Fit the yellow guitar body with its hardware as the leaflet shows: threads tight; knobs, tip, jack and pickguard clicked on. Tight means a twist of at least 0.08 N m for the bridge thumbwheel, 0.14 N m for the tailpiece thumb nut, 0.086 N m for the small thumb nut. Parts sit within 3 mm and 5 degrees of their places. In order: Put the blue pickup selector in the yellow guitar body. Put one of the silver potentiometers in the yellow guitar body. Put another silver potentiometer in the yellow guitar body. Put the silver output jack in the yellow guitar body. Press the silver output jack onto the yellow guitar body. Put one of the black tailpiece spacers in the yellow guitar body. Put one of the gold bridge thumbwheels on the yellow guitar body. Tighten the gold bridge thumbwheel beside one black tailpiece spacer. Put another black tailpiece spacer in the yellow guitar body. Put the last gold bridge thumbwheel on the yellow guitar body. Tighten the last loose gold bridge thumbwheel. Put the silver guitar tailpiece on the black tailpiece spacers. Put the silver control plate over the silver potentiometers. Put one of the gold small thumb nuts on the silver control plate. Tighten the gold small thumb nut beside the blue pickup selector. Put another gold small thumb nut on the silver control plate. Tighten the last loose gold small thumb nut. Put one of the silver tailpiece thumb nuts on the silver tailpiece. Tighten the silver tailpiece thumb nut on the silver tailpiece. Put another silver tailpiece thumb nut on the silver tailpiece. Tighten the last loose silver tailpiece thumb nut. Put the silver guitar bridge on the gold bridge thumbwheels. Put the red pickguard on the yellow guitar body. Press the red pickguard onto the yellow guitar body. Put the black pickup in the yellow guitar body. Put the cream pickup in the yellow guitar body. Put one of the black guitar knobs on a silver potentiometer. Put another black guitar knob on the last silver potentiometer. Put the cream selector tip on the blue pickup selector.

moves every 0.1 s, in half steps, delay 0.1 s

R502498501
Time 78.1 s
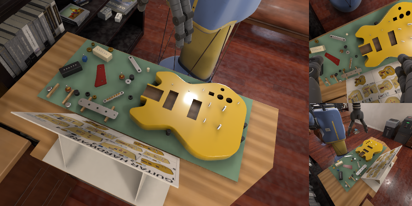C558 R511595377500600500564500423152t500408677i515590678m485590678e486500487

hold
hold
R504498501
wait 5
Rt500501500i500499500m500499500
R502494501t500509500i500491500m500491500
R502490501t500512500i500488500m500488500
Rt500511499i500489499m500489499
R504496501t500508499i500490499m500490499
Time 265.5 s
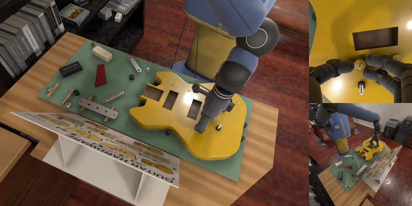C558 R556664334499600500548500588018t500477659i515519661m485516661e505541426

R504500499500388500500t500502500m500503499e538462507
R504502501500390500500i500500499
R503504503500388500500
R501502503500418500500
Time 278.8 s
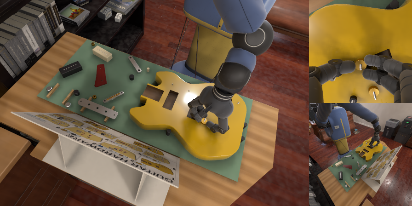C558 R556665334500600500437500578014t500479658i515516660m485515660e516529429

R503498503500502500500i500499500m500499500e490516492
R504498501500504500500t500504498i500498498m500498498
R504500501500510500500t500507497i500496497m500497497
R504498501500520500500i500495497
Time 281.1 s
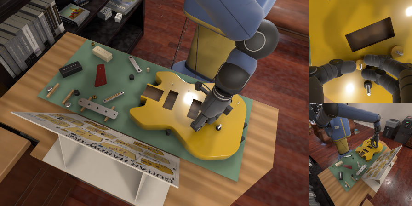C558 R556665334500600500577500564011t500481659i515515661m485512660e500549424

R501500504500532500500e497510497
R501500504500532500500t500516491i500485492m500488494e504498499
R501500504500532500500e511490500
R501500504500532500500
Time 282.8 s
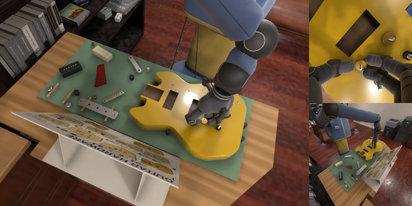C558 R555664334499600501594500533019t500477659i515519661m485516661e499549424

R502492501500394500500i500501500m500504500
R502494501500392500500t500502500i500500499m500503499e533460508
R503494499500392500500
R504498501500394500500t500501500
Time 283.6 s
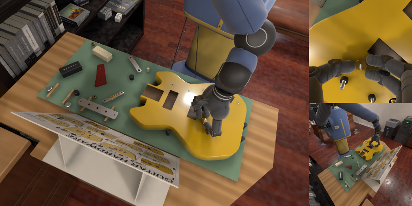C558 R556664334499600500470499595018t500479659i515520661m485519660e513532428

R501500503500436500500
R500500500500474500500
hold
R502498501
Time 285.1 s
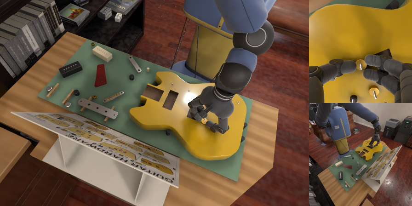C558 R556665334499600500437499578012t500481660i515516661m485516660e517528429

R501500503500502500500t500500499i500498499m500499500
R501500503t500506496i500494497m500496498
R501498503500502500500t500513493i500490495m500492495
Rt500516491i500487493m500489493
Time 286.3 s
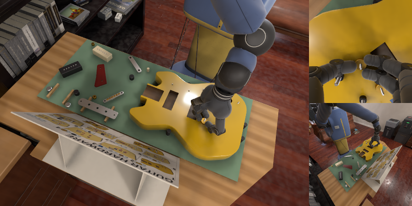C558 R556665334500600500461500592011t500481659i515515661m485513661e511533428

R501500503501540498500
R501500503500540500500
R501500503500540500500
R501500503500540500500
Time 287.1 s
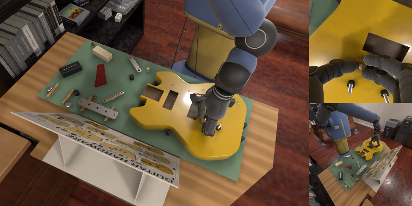C558 R556665334500600500517500599011t500481659i515515661m485513661e506540427

R501500504501524498500
hold
hold
R501500503500516500500
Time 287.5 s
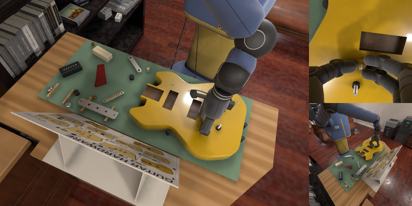C558 R556665334500600500534500594011t500481659i515515661m485513661e504542426

R501500503500534500500
R501500503500542500500i500487493m500488492
R499500502500540500500e494516494
R499500504500540500500
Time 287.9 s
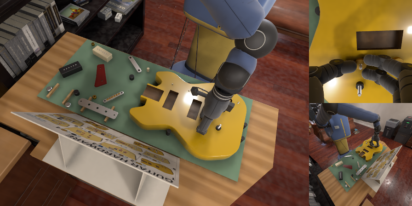C558 R556665334500600500551500586011t500481659i515515661m485513661e502544426

R499500504499542502500
R499500504500542500500
R501500504500540500500
R501500504500532500500
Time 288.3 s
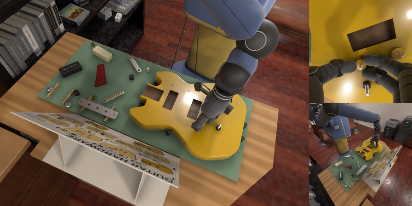C558 R556665334500600500574500568011t500481659i515515661m485514661e501547425

R501500504500522500500
R501498503500496500500t500515491m500486491
hold
hold
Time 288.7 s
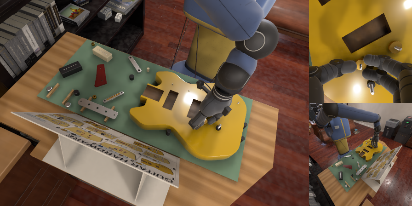C558 R556665334500600500582500558011t500481659i515515661m485514661e500549424

hold
hold
R501498503500508500500
R502500501500514500500
R502500501500512500500
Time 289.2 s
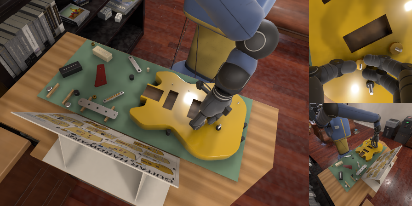C558 R556665334500600500582500558011t500481659i515515661m485514661e500549424

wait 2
Rt500512494i500491495m500489493
Rt500504498i500497498m500496498
Rt500499500i500501500m500501500
R502498501t500498500i500502500m500502500
Rt500496500i500504500m500504500
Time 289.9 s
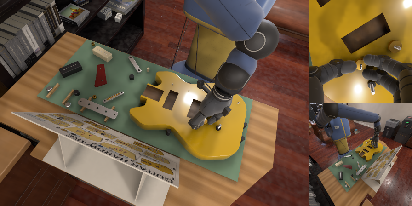C558 R556664334500600500584500554011t500481659i515515661m485515661e500549424

R504498501500500500500t500495500i500505500m500505500
R504494501t500494500i500508500m500508500
R502490501t500497500
R502486501i500504499m500504499
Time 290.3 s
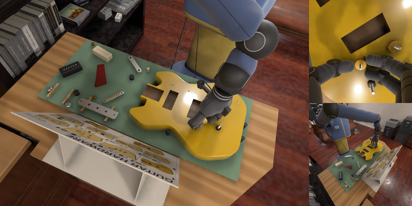C558 R556664334500600500584500554022t500476659i515520661m485520661e500549424

R501486504
R490482516
R475478529500502500500
R454480554
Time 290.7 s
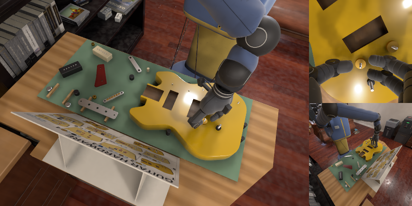C558 R555662335500600500584500554027t500474659i515524660m485524660e498548426

R438490574500502500500e422484553
R426496584500502500500e412486562
R425498588500502500500e414492565
R427498587e414496569
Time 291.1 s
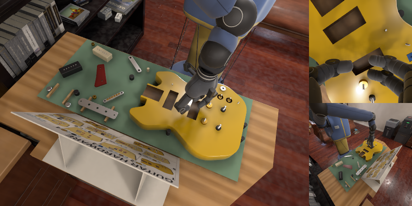C558 R542659349500600499585501553027t500474659i515524660m485524660e483544437

R426498589503504499500e417496573
R427498587
R425498588
R425498586502502501500
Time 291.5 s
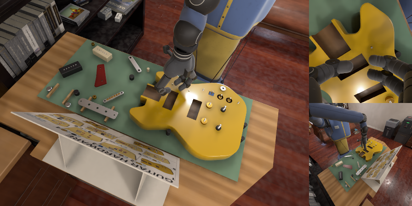C558 R526659367500600499586500551027t500474659i515524660m485524660e465542453

R425498586e435500583
R428498585502502501500e440498585
R427498587502502501500e440502591
R426502589502504501500e440510593
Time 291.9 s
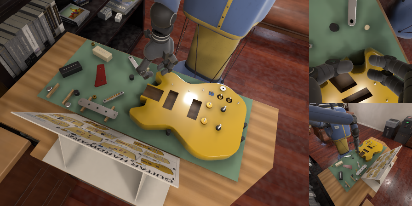C558 R510660385500600499587501550027t500474659i515524660m485524660e450542472

R428508583e445514589
R439524572e453522573
R452540559502502501500e460532554
R473546535e472534524
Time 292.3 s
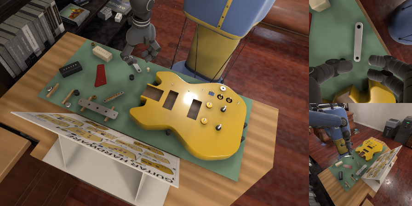C558 R495662403500600499588501548027t500474659i515524660m485524660e438544491

R489538513e487526502
R502522501
hold
hold
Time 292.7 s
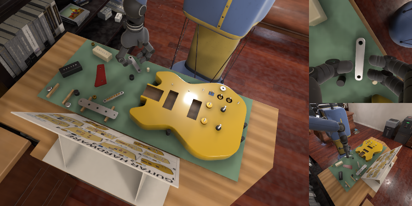C558 R491671407500600500588500548027t500474659i515524660m485524660e435549493

hold
R499508502
R497518501503498499500
R497522501
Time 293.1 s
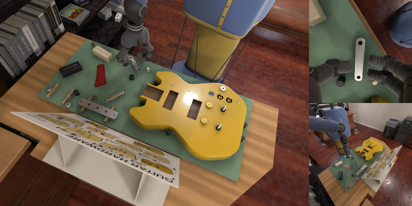C558 R491671407500600500588500548027t500474659i515524660m485524660e435549493

R500520500
hold
R504502501
hold
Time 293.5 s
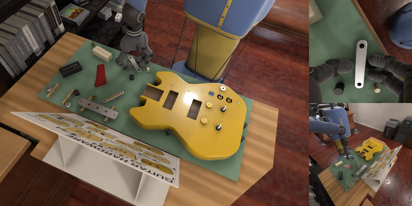C558 R490676407501600501588499548027t500474659i515524660m485524660e434552492

hold
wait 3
R501498498
hold
hold
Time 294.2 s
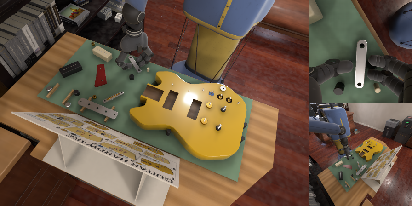C558 R490676407501600501588499548027t500474659i515524660m485524660e434552492

hold
Rt500507500i500495500m500495500
R504498501
Ri500495500m500495500
R504498501t500503499i500495500m500495500
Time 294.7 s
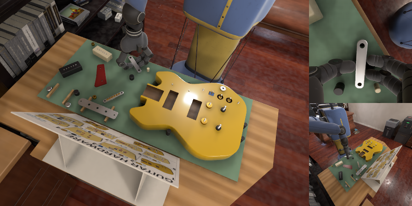C558 R490676407501600501588499548018t500480659i515520660m485520660e434552492

Rt500497499i500495500m500495500
R504496501t500499498i500499499m500499499
Rt500504497i500497498m500498498
Rt500509496i500496497m500496497
Rt500509496i500495497m500495497
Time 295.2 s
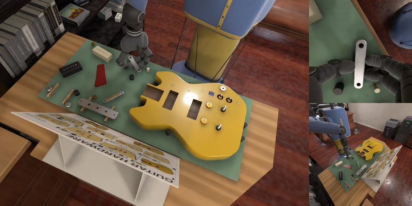C558 R490676407501600501588499548016t500479658i515517660m485518660e434552492

Rt500509496i500493497m500493497
R504494501t500508497
R504490501
R502486501
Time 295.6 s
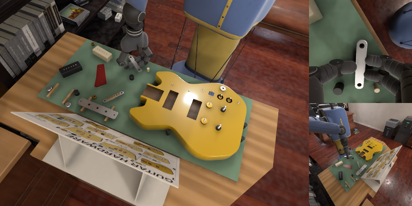C558 R490675407501600501588499548013t500481658i515517660m485517659e434552492

R502480501
R502476501
R504474499
R504482499
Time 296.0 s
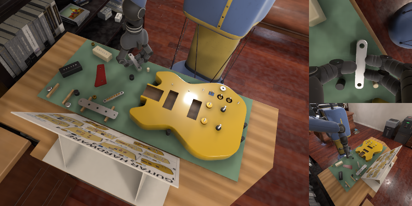C558 R490672407501600501588499548013t500481658i515517660m485518659e434551493

hold
hold
R503472499e504486508
R508446496500502500500e511470512
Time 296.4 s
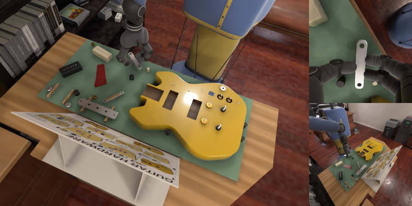C558 R490670407501600501588499548013t500481658i515517660m485518659e434550493

R523422483500510500500e519460500
R543418468500520500500e538442482
R565438447500526500500e557436452
R583464432500528500500e559460428
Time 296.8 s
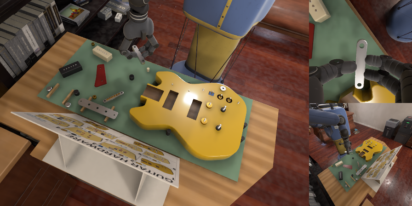C558 R496655402501600500592499539013t500481658i515517660m485517659e439540493

R590486424500528500500e552490412
R590494424499528497500e548504411
R592498424499526497500e550508414
R592498426498526499500e551514414
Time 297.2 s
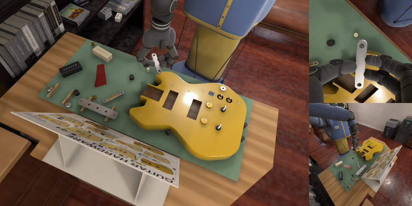C558 R514653386501600500598499520013t500482658i515517660m485517659e452535475

R594498425498528499500e555516416
R593498422496528499500e558516419
R590498424497526497500e561518422
R590496424499526497500e565518423
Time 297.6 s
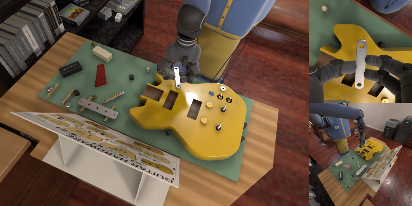C558 R534653370502600499600498500013t500481658i515517660m485517659e466537457

R592496424499528497500e571520423
R595498423498528499500e575522427
R592498424496526499500e575524431
R590498426496526499500e576524435
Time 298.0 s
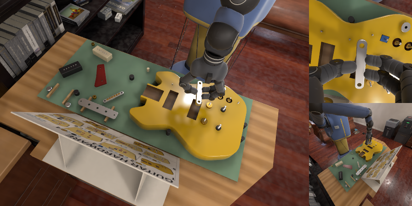C558 R553653354503600499598497480013t500481658i515517660m485517659e482540440

R583502432498526499500e576526440
R575504437498522499500e570528446
R556510454498516499500e550526460
R533514473498510499500e528522476
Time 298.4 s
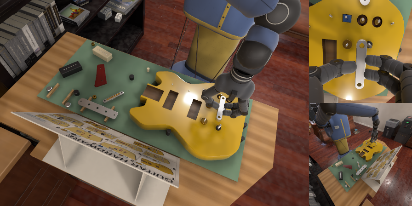C558 R569653340503600498593496463013t500481658i515517660m485517659e498544427

R514510490498506499500t500507497i500492496m500492497e508516490
hold
hold
hold
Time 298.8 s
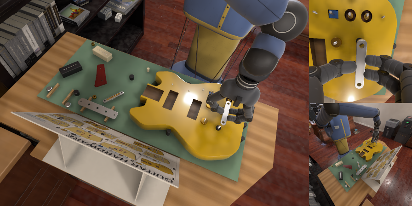C558 R572656337504600498591496460013t500481658i515517659m485517660e503547424

hold
hold
R502500501
R499506502500498500500
R499508502
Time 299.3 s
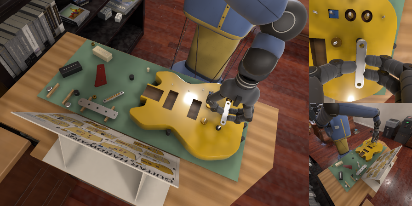C558 R572656337504600497591495460013t500481658i515517659m485517660e502547424

R499504502
R501502503
hold
R502502501
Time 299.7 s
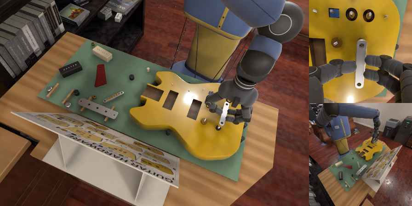C558 R572657337504600497592495460013t500481658i515517659m485517660e502548424

R502504501
R502508501
R502508501
R502508501
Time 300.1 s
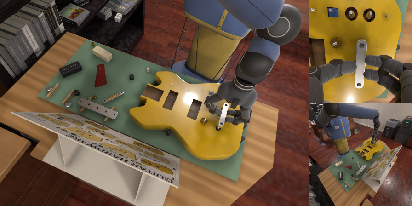C558 R572659337504600497592495460013t500481658i515517659m485517660e501549424

R502508501
R501508503
R501508503
R502508501
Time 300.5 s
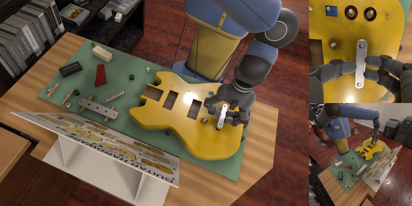C558 R572661337504600497592495461013t500481658i515517659m485517660e501550423

R502508501
R502508501
hold
hold
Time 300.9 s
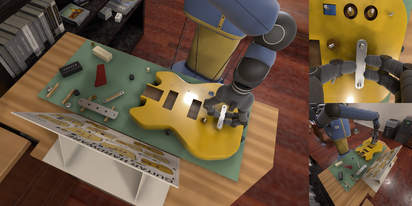C558 R572663337504600497592495460013t500481658i515517659m485517660e501552423

Rt500505498i500494498m500494497
R501498503500498500500t500502499i500498499m500498499
Rt500499500i500501500m500501500
R502498501500500500500t500498500i500502500m500502500
R502494501t500497500i500503500m500503500
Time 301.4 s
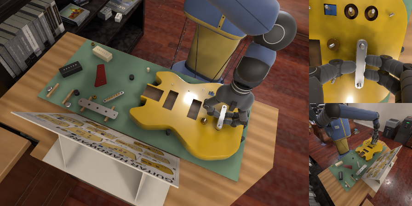C558 R572663337504600497592495461015t500480658i515518660m485518660e501552423

R502488501t500496500i500504500m500504500
R501478503t500495500i500505500m500506500
R499472502i500504500
R482470504499492502500
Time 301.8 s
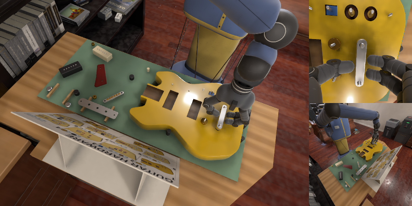C558 R572661337504600497592495461024t500476658i515522660m485522660e501551423

R458474506499484502500e482476521
R425482509499472502500e461474533
R399488511499462502500e448478539
R383494514499456502500e443482541
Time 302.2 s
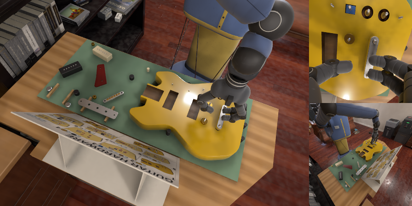C558 R563656338503600497596496472029t500474658i515524660m485525660e497545428

R378498514499454502500e445484542
R379498513501454503500e451482542
R381496513501456503500e456482540
R381498513499456504500e459484539
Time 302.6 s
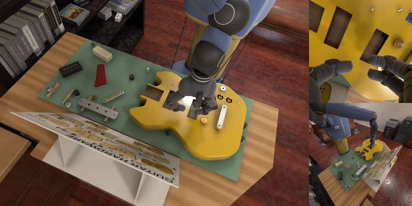C558 R537656341503600498600497504029t500474658i515524660m485525660e485541437

R381498513499454504500e463486538
R381498513501454504500e469488534
R381496513501456504500e474488531
R382496511499456502500e477488530
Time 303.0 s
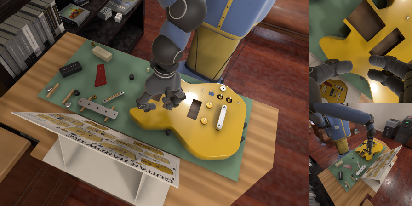C558 R512656344502600499593498537029t500474658i515524660m485525660e476537446

R383496514499456502500e474496527
R381498513501454504500e465514522
R381498513501454504500e455532518
R383506512501454503500e457538514
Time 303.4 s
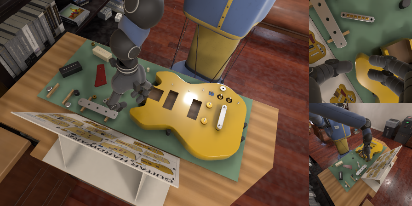C558 R486656346502600499576499565029t500474658i515524660m485525660e470535453

R385514513501456503500e456546512
R407536510501458504500e466546501
R432558508501462504500e470554494
R466558505501474504500e474556491
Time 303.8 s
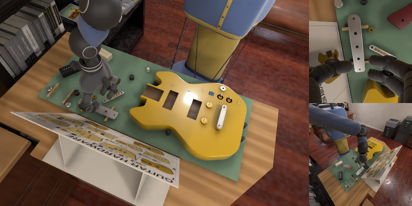C558 R462660349502600500551499586029t500474658i515524660m485525660e460543457

R490546503499488502500
R502522501
R504504499
hold
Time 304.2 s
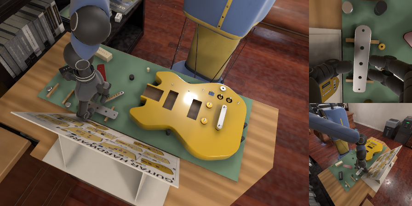C558 R457670349501600500540500592029t500474658i515524660m485525660e456551456

hold
hold
hold
R504500501
R506504502
